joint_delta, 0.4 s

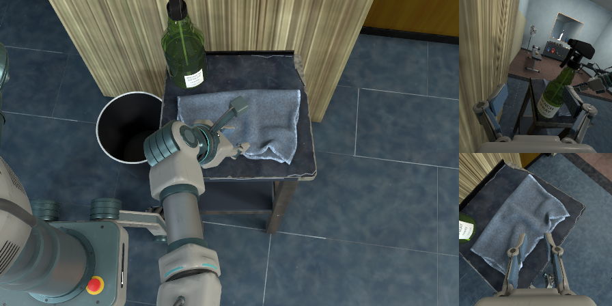R joints 110 1 -104 103 -118 61 75, 474 176 837, 45 35 -82, 62 -78 0, 31. L joints -36 21 76 136 -66 50 -27, 292 486 958, 98 -21 -7, -18 -95 27, 96. Torso joints 221. Camera 464 -155 1717, 0 33 -95, 100 -3 -1

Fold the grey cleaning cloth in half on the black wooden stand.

R513487506632458564621504 L500500500500500500501500
